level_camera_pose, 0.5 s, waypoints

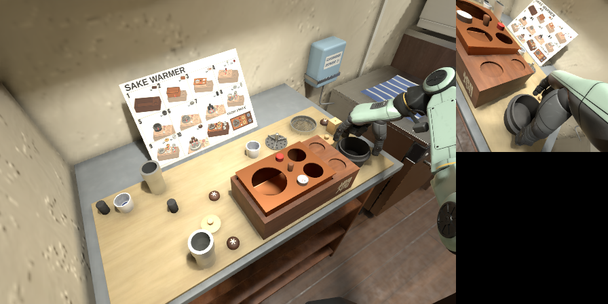R 361 565 554, -2 100 0, -82 -1 57, 67, tips 19 -3 149, 20 114 150, 8 52 89, -13 49 80. Base. Camera 651, -5 72 69, 100 7 0
R590641388498600500418499557067t500500500i500500500m500500500r500500500 B500500500

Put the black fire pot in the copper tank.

R590643388499600501418498557055t500509500i500488500
